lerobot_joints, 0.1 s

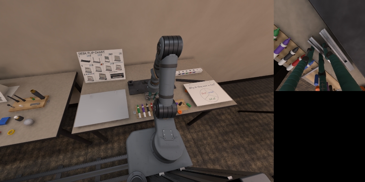R joints 10 -3 26 141 -4 17 76, 455 -56 15, -1 0 -100, 100 4 -1, 34. Torso joints 687. Base. Camera 13 156 734, 60 -11 -79, -17 -98 0
{"j1.pos": 9.9, "j2.pos": -2.9, "j3.pos": 25.6, "j4.pos": 140.7, "j5.pos": -3.9, "j6.pos": 16.6, "j7.pos": 76.2, "grip.pos": 26, "t1.pos": 687.4, "forward.pos": 0.0, "left.pos": 0.0, "turn_left.pos": 0.0}

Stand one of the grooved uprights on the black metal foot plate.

{"j1.pos": 10.0, "j2.pos": -3.1, "j3.pos": 21.8, "j4.pos": 140.4, "j5.pos": -5.1, "j6.pos": 21.2, "j7.pos": 75.0, "grip.pos": 0, "t1.pos": 687.6, "forward.pos": 0.0, "left.pos": 0.0, "turn_left.pos": 0.0}
